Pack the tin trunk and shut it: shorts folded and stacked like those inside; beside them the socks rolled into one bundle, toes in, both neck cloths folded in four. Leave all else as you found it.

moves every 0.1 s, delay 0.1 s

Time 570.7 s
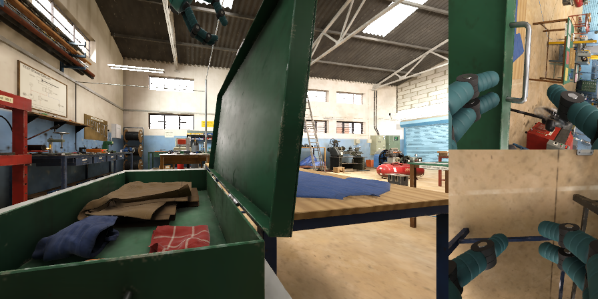C500 R608543286500600500402500479029t500477645i512522647m488523646e630443228 L495417361574548547549414511046t500532645i512469647m488469647e423432280 E488500

L500500500
L501500501t500499500i500501500
L503501502t500496499i500503499m500503499
L506502503t500497500i500503500m500503500
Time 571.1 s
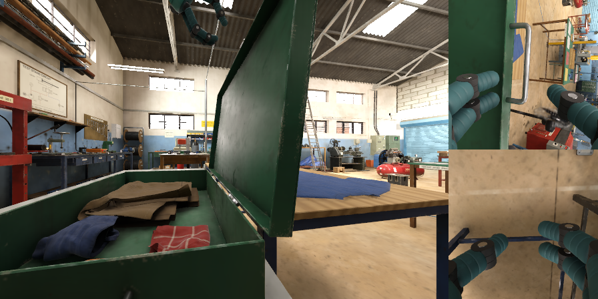C500 R608543286500600500402500479029t500477645i512522647m488523646e630443227 L495417361574548548549414511046t500532645i512469647m488469647e423432280 E488500

L510503504t500497500i500503500m500503500
L512504506
L513505507t500498500
L513505507t500494499i500505499m500504499
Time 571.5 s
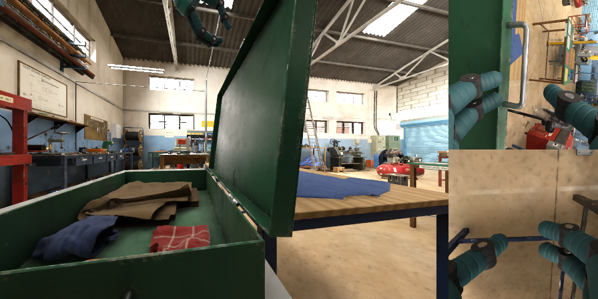C500 R608543286500600500402500479029t500477645i512522647m488523646e630443227 L499418363574548547549414511039t500528645i512472646m488472646e426432281 E488500

L513504506t500496500i500504500m500504500
L513504506t500497500i500504500m500504500
L511504505m500503501
L508503504t500497500i500502500m500501500
